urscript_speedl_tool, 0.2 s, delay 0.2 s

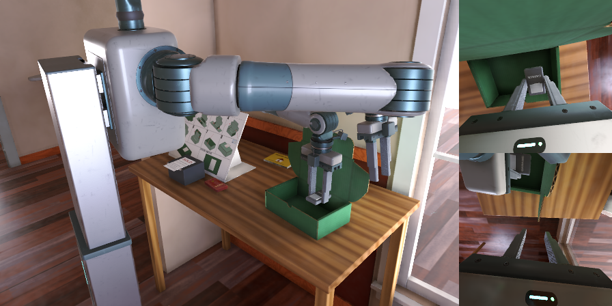R 426 513 957, 10 98 -18, 81 2 58, 49. L 268 626 1036, 0 100 0, 58 0 -81, 45. Base. Camera 729, -2 41 91, 100 4 0

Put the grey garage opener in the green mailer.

speedl(in_tool([0.000, 0.000, 0.000, 0.00, 0.00, 0.00]), a=5) # right
rq_move(156) # right
speedl(in_tool([0.002, 0.001, 0.136, 0.01, -0.01, 0.00]), a=5) # left
rq_move(174) # left
set_base([0.000, 0.000, 0.00])
